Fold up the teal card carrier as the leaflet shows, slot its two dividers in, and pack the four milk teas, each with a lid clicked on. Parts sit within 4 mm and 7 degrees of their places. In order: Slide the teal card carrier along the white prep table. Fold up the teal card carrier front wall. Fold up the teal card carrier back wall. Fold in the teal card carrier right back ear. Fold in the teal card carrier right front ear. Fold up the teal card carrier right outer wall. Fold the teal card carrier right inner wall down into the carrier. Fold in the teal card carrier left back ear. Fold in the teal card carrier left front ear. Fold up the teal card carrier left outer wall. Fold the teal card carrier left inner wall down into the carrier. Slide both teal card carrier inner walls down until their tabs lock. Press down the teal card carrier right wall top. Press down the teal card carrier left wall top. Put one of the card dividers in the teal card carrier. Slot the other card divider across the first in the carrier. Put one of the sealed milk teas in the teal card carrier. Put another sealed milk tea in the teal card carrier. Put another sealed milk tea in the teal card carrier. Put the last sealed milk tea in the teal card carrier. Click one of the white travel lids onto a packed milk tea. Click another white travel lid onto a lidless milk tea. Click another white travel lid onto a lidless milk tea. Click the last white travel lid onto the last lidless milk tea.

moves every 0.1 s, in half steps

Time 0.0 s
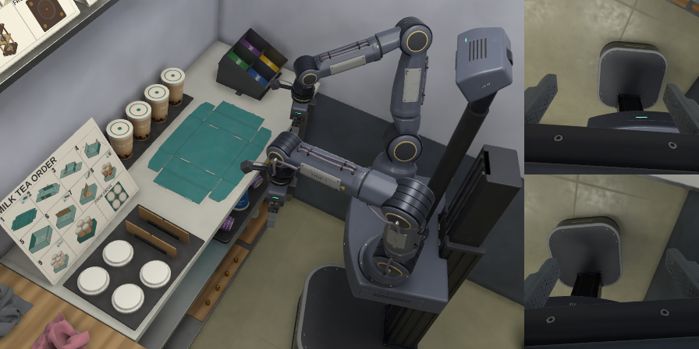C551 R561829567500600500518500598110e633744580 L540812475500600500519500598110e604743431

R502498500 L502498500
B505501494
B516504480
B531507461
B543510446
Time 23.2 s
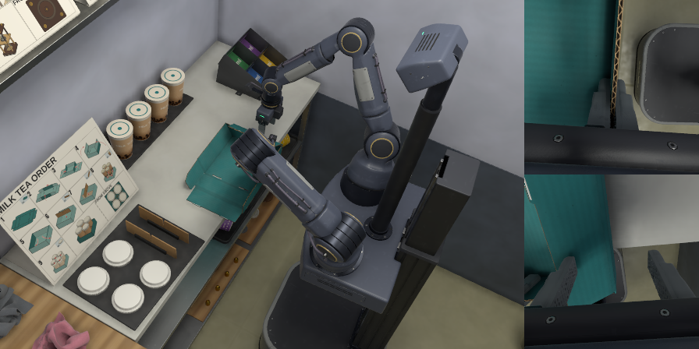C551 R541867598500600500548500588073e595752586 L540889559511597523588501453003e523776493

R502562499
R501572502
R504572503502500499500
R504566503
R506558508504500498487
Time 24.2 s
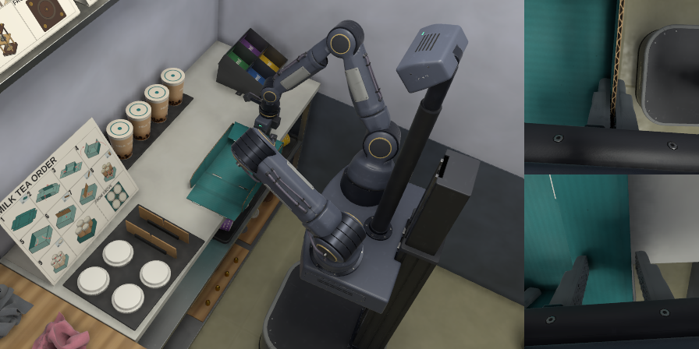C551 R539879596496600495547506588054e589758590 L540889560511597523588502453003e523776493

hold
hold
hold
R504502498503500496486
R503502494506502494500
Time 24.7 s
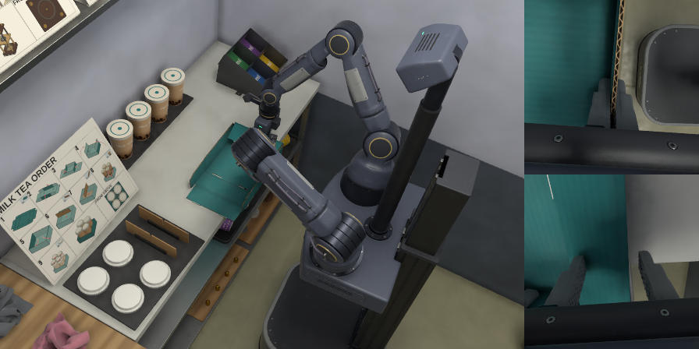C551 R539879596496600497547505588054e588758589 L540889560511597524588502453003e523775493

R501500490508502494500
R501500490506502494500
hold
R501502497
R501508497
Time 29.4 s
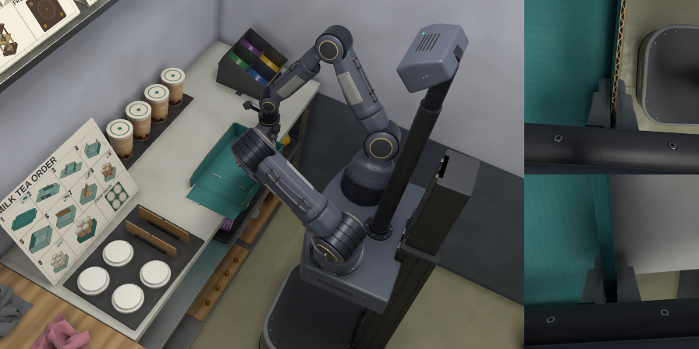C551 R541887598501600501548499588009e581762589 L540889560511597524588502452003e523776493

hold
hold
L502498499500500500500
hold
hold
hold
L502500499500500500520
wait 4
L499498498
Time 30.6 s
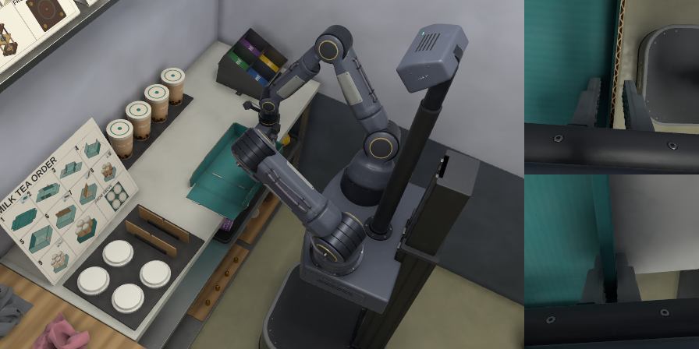C551 R541887598501600501548499588009e581762589 L540889560511597524588502452023e523776493

L499494498
L499470494499496498500
L498442488499494498500
L495418482499492498500
L488412482498490496478
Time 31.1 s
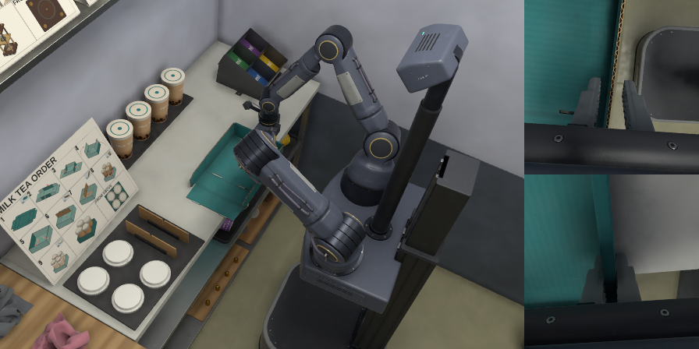C551 R541887598501600501548499588009e581762589 L539877558511597524590501457023e524770486

L466434487497480495500
L442466490496472493500
L427490496495466491500
L420498495495464491500
L418500496494462492500
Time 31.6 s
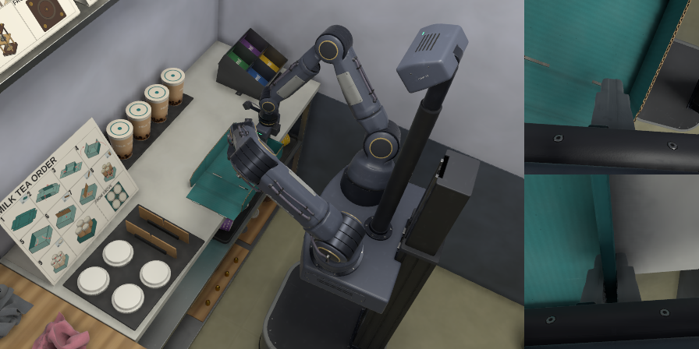C551 R541887598501600501548499588009e581762589 L523870556511597523598493482000e523768478

L418500496494462492500
L418500496496462493500
L417500497496464493500
L413500499495464491500
L404500504495462491500
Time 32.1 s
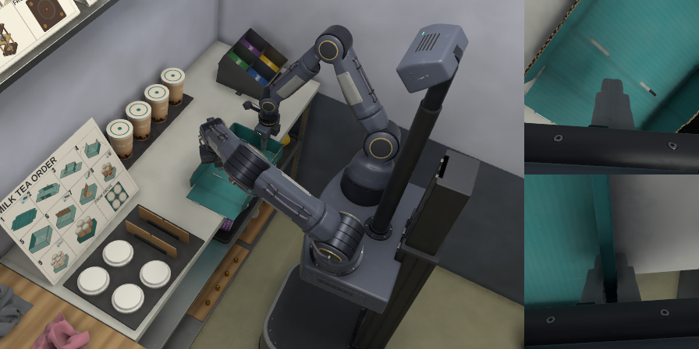C551 R541887598501600501548499588009e581762589 L500870556512597522598485516000e519774478

L402502507496464493500
L398502509496464493500
L399502511496464493500
L404508508494462492500
L440536503494464494500
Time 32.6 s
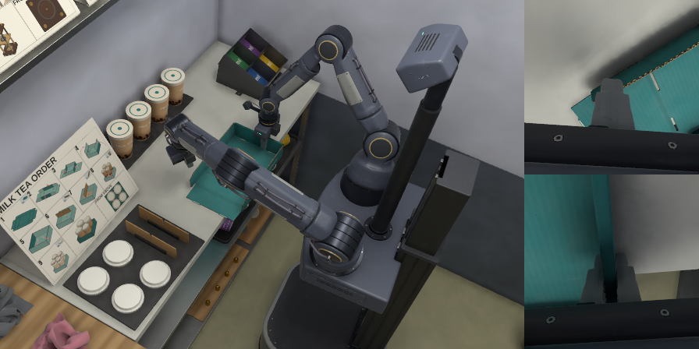C551 R541887598501600501548499588009e581762589 L475872558512597521586480547000e513786486

L478562493496466493500
L517570482496466493500e489520492
L548556474496466493500
L576532473497470495500
L588510478497474495500
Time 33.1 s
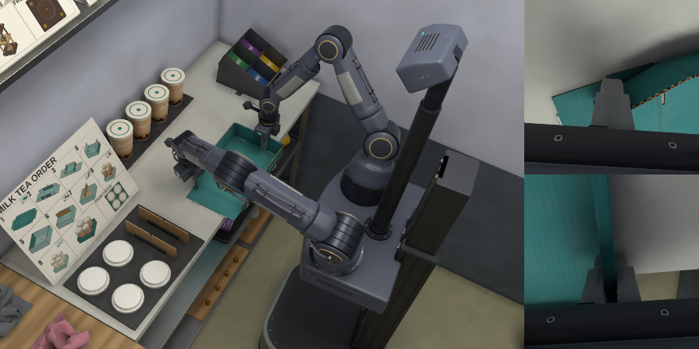C551 R541887598501600501548499588009e581762589 L482884554511597521569477569000e512788484

L596506501496476493500
L595506524494474494500
L579502553494474494500
L562500573496476493500
L535498586497482495500
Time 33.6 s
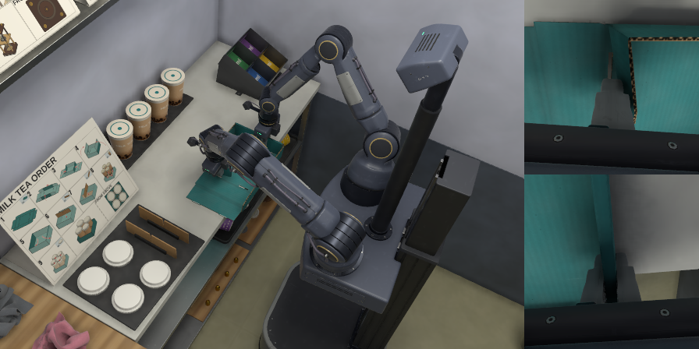C551 R541887598501600501548499588009e581762589 L503885564512597521548476584000e520780493

L510498586499490498500
L487498577
L476494556
L484468525
L498440496
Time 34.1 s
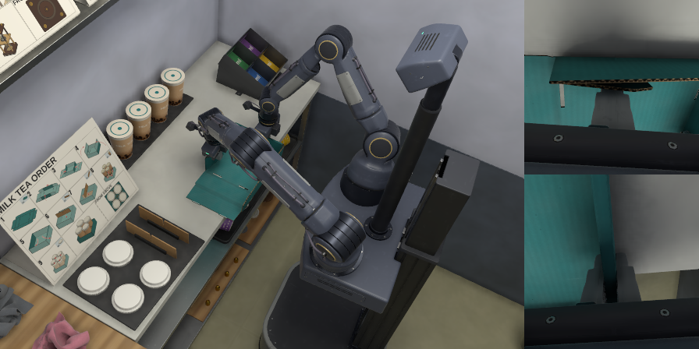C551 R541887598501600501548499588009e581762589 L501883578512597520546477586000e522787504

L516424466
L530432445
L547456423
L556484411
L565498401e516444428
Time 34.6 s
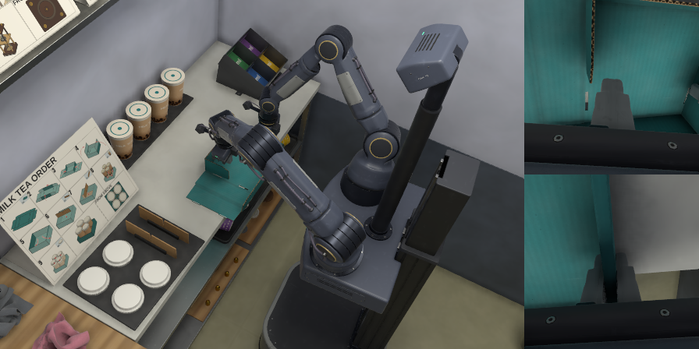C551 R541887598501600501548499588009e581762589 L509870564511597521546476586000e526770490

L565500401
L565500401
L564498404
L564498404
L563504405
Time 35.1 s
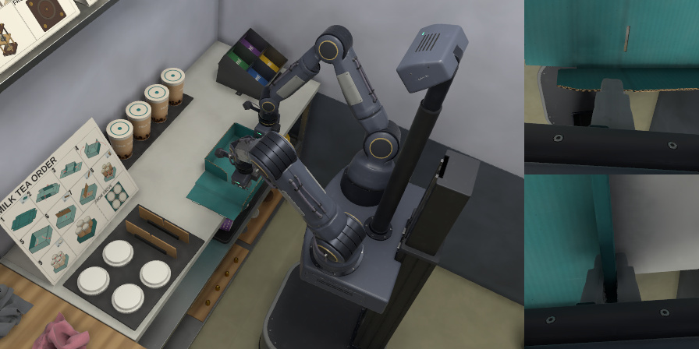C551 R541887598501600501548499588009e581762589 L525870539511597521546476586000e533757473

L552524415
L532548437
L499566473
L467568511
L441548538
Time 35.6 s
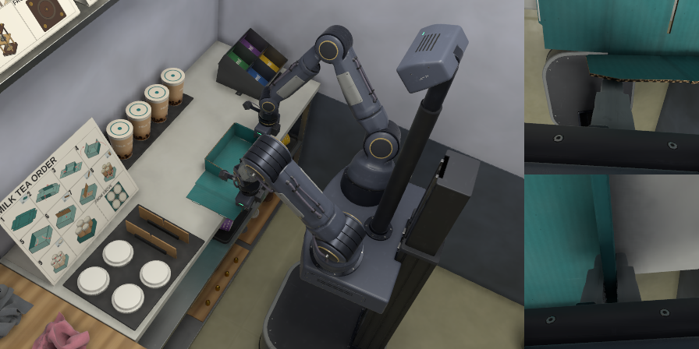C551 R541888598501600501548499588009e581762589 L528884528512597521546476586000e530760473

L433520557
L446502577
L469506590
L499506596
L524500596
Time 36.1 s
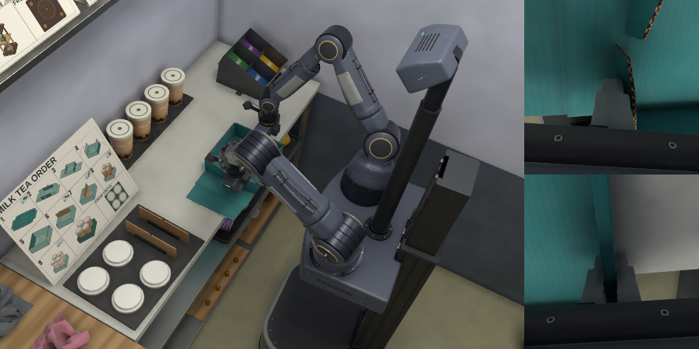C551 R541887598501600501548499588009e581762589 L520885549512597520546476586000e525769485

L552496576
L570496558
L577498534
L566498512e523490522
L540498503
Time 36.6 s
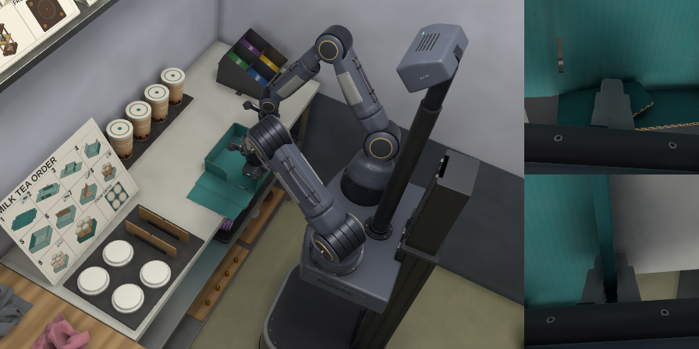C551 R541888598501600501547499588009e581762589 L535885560511597520546477586000e533768498

L515498499
hold
hold
L498470496
L495438491
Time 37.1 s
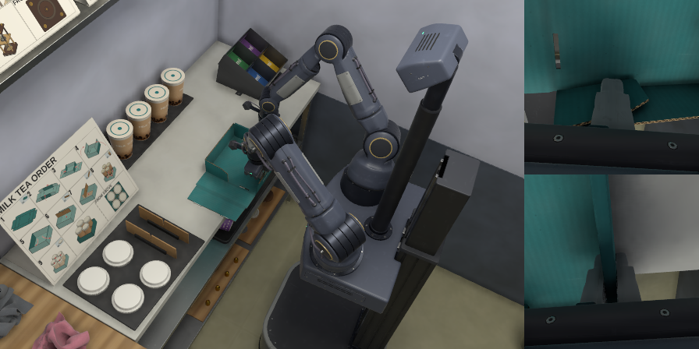C551 R541888598501600501547499588009e581762589 L536881560511597521546476586000e533767497

L491422475505502502500
L491434453512502505500
L492462427521502509500
L496490404527502513500
L500506391530504513500
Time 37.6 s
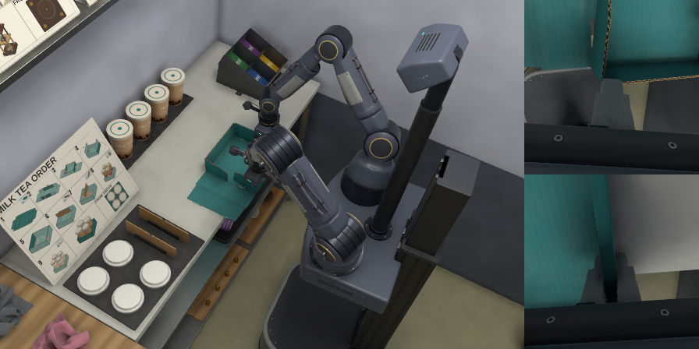C551 R541888598501600501547499588009e581762589 L534871546506594533549468581000e537755476

L500512391531504515500
L499532414525502514500
L495560437522502511500
L493586470515502508500
L491600491510502506500
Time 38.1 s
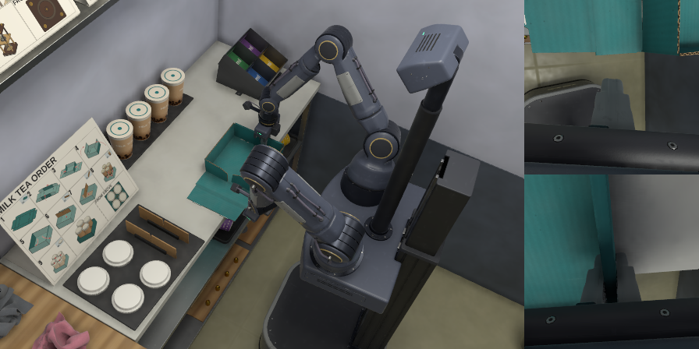C551 R541888598501600501547499588009e581762589 L533882527498585553555456572000e528760465

L486590508507500510500
L477568512508500514500
L465536519508498523500
L458510523508496528500
L472482515507498521500
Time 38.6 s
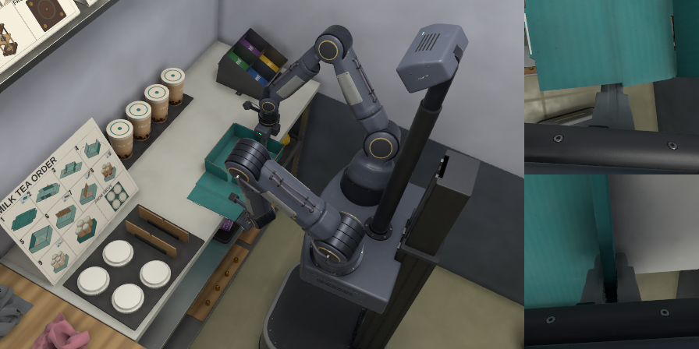C551 R541888598501600501547499588009e581762589 L525897531484579559561461569000e519775483

L489464506
L502452504
L507448510
L512450518
L514456526
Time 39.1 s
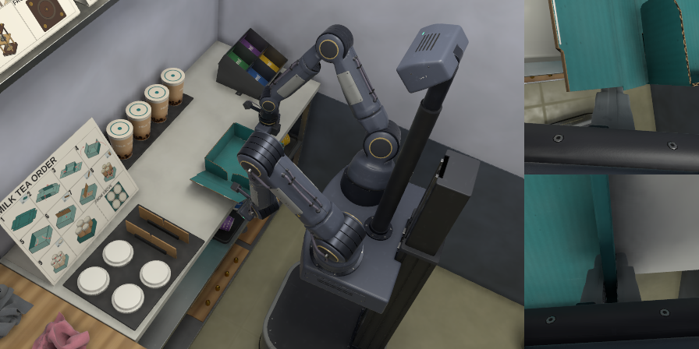C551 R541888598500600499548500588009e582762590 L525886533482578560562462568000e527765480

L516464530
L515468533499500498500
L501458527489498492500
L485442522479494486500
L473432526472492486500
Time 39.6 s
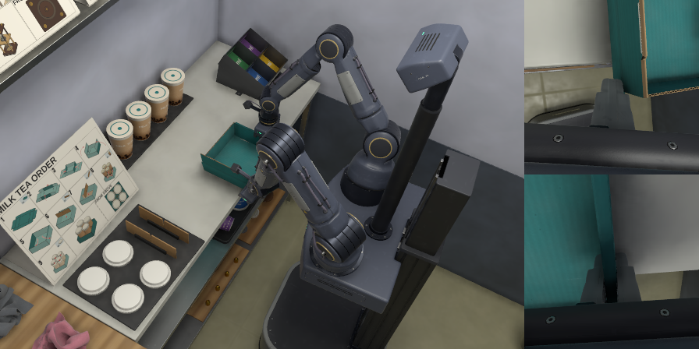C551 R541888598500600499549502587009e582762590 L526874540486585551558465574000e538755478

L472438533469490485500
L478458539467492486500
L484476543466492487500e519504551
L491490534469494489500e506514554
L492496523475496491500e501516545
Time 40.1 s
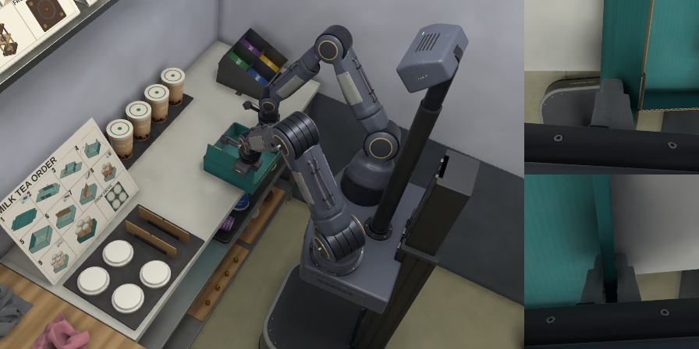C551 R541888598501600500549499587009e581762589 L521866549494597525550481585000e547752485

L493500513478496493500
L491502514478496493500
L483502518471498493500
L473504521468498492500
L482506521478498496500
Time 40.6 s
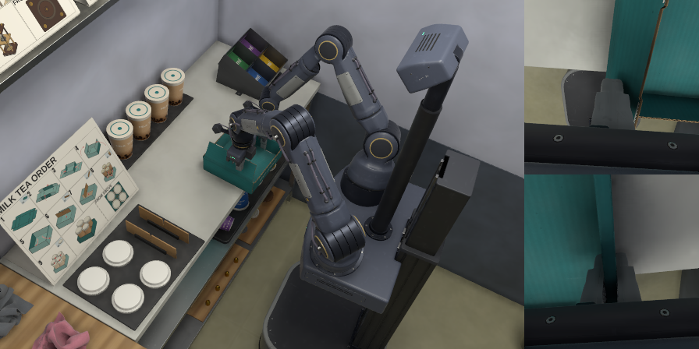C551 R541888598501600501550499587009e581762589 L517867553501600501548499588000e546758498

L498506517491500500540
L504504512498500501540
L501502506503500501540
L499502503503500501540
L500500504503500501540
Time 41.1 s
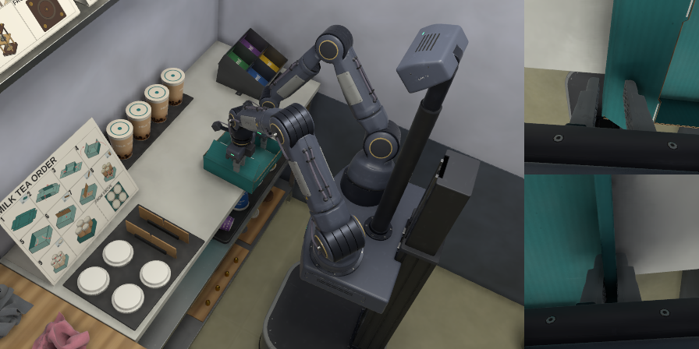C551 R541888598500600500549500587009e582762589 L518867555500600499548501588024e546760501

L502500504502498499534
hold
hold
L500504500
L500520500
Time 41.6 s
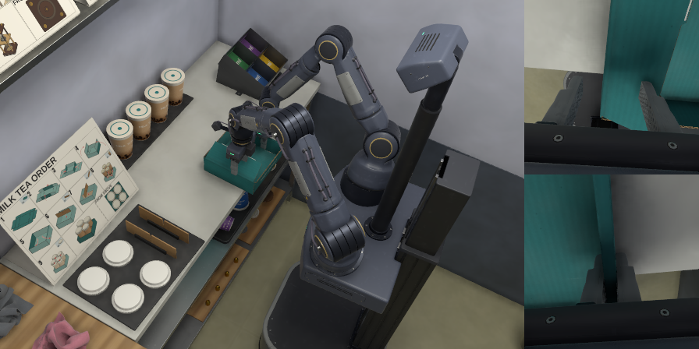C551 R541888598501600501549499587009e581762589 L518868555501600499548500588058e546760501

L501540502
L500552500
L501552497498500501500
L500534496
L500516496
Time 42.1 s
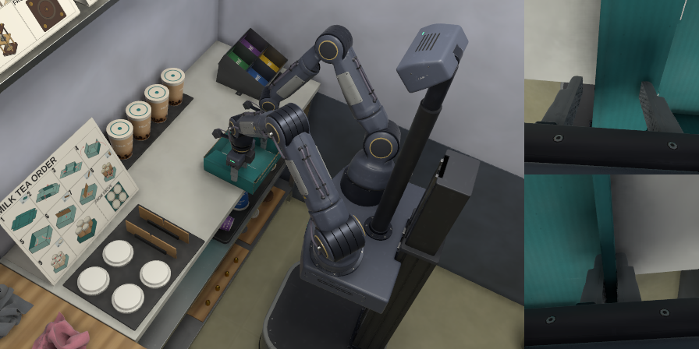C551 R541888598501600501549499587009e581762589 L518877556501600500548500588058e544764506

hold
L500504496498500501483
hold
hold
hold
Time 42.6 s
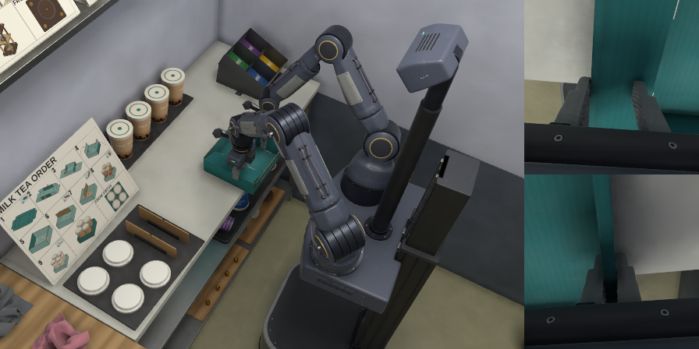C551 R541888598501600501548499588009e581762589 L519877557500600500548500588043e544764506

hold
L500510496
L502518499
L502528499
L502532499
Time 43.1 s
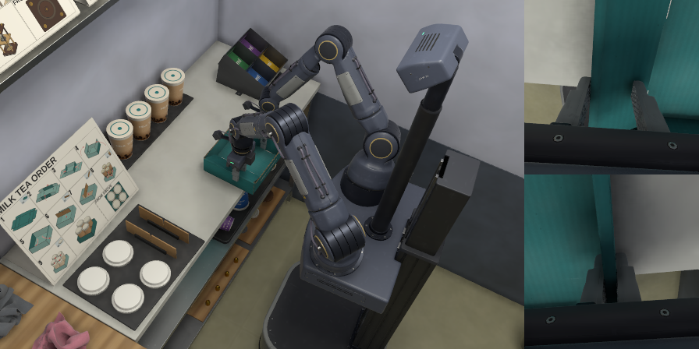C551 R541888598501600501548499587009e581762589 L519880557500600499548500588042e544766507

L501538497
L500538496500500500488
L497532490
L495522482
L493516479
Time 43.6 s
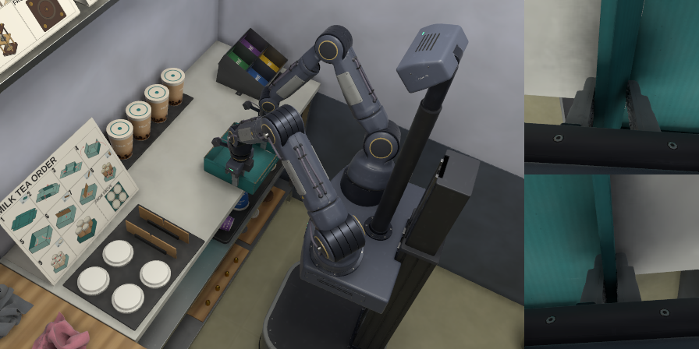C551 R541888598501600501548499588009e581762589 L518887556500600500548500588030e542769510

L494512480
L493508483
L494508485497498499469
hold
hold
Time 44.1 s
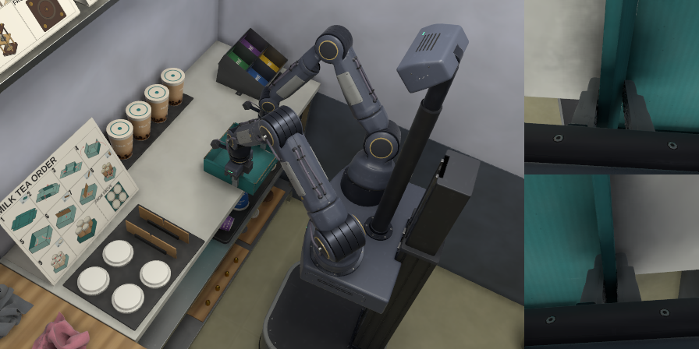C551 R541888598501600500548500588009e581762589 L518887555501600502548497588022e540769508

hold
hold
hold
hold
hold
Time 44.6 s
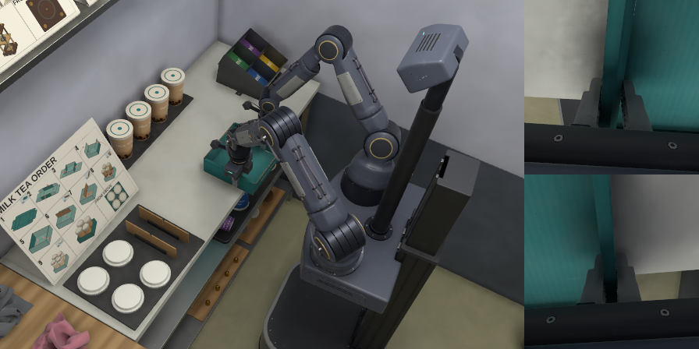C551 R541888598501600500548500588009e581762589 L517887555502600503548497588020e540769508

hold
hold
hold
hold
hold
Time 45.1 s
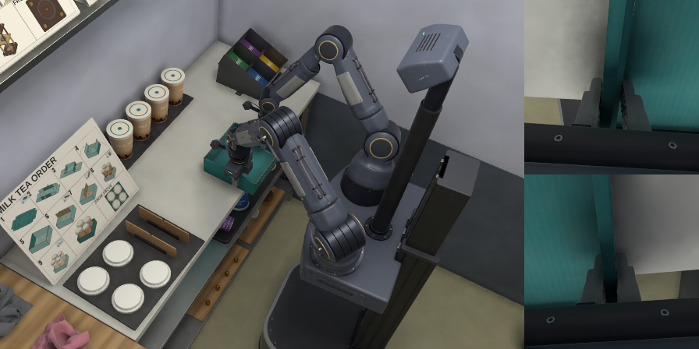C551 R541888598501600500548500588009e581762589 L517887554501600503548497588019e540769508

hold
hold
hold
hold
hold
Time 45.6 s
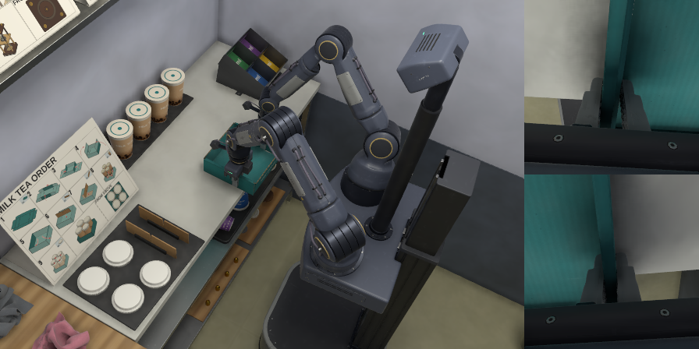C551 R541888598501600500548500588009e581762589 L517887554501600502548497588018e540769508

hold
hold
hold
hold
hold
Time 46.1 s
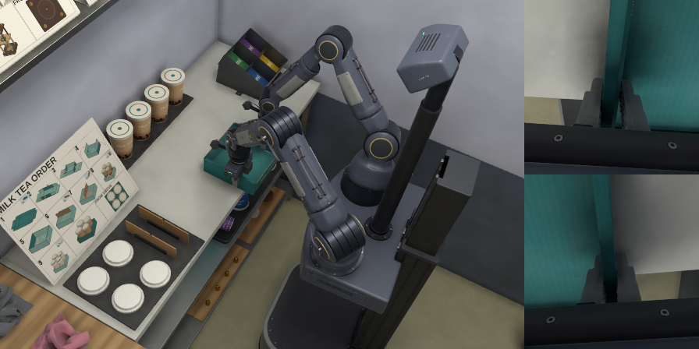C551 R541888598501600500548500588009e581762589 L517887554501600502548497588017e540769508

hold
hold
hold
hold
hold
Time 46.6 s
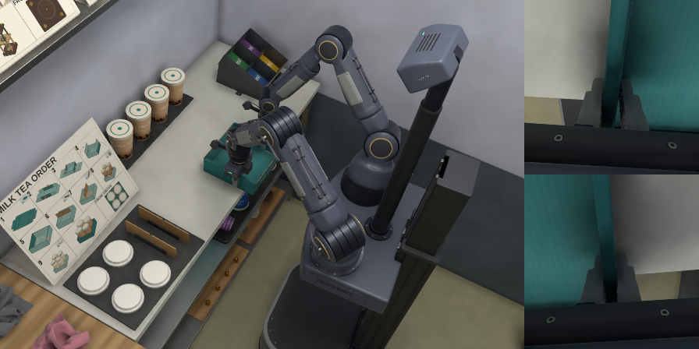C551 R541888598501600500548500588009e581762589 L517887554501600502548498588015e540769508

hold
hold
hold
hold
hold
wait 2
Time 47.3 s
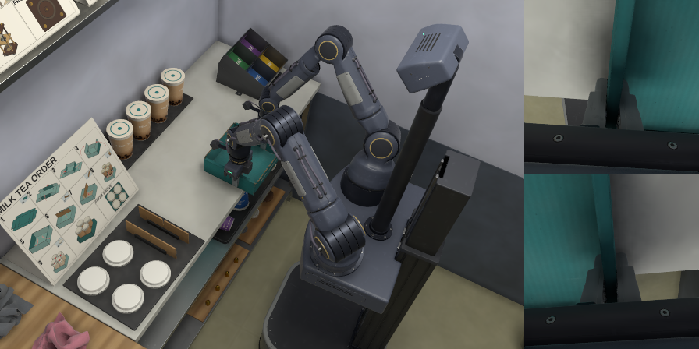C551 R541888598501600500548499588009e581762589 L517887554500600500548500588009e541769509

R485506510500500500506 L481508508500498500506
R466506521 L462508518
R452504528 L448508526
R447504528 L443508526
R444504530 L440506528
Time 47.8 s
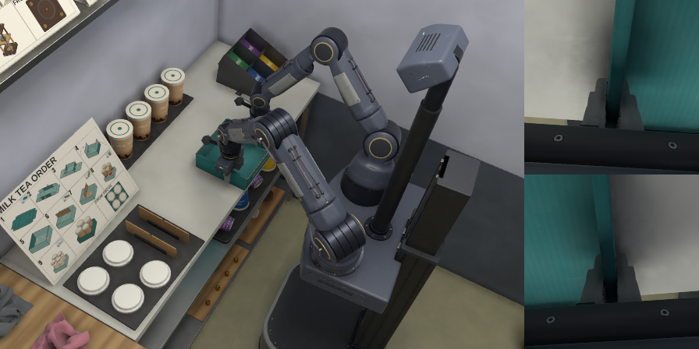C551 R532888603501600500548500587009e578767591 L508887559501600500548500588009e537774510

R444504530 L440506528
R447504528 L443506526
R454504525 L451506522
R472508515 L468512513
R489514506 L486518503
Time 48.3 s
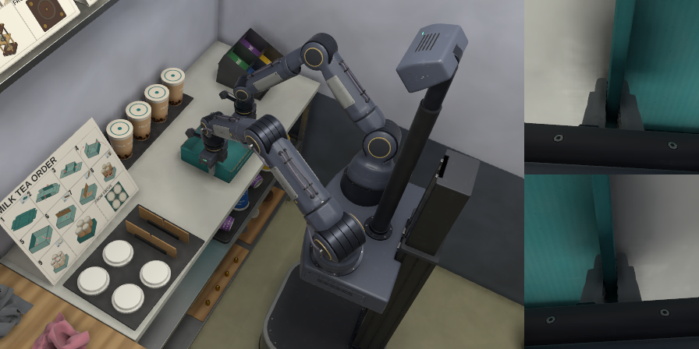C551 R520888610501600500549500587009e573773593 L496887565501600499548500588009e532783513

R501520502 L496524497
R501526502 L496528497
R501528502 L498530496498498501506
R503528501 L498532496
R502524499
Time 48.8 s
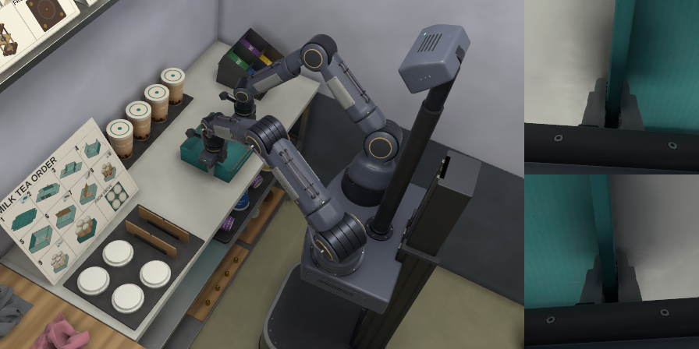C551 R520889610500600501549500587009e572775594 L496889565499600500548500588010e532784513

R503518501 L500524496499498498500
R503506501501498497506 L500508496
R503494501501498497518 L500494496499498498517
R502492499 L500492496
R503490496500498500500
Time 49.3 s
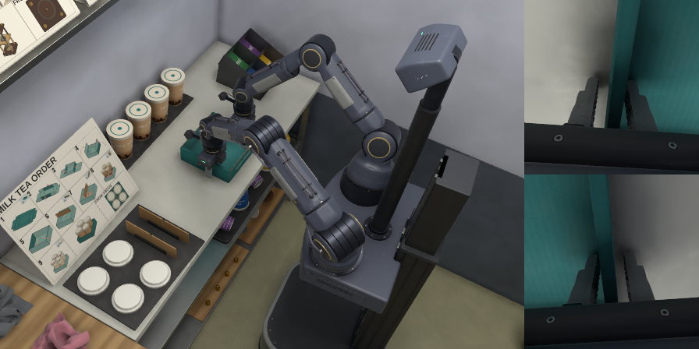C551 R520889610501600501548499588027e572774593 L495889565500600500548500588027e532784513

hold
R502494499 L501494497
R496474502 L497474499
R492448502 L493448504
R485422501 L490424510
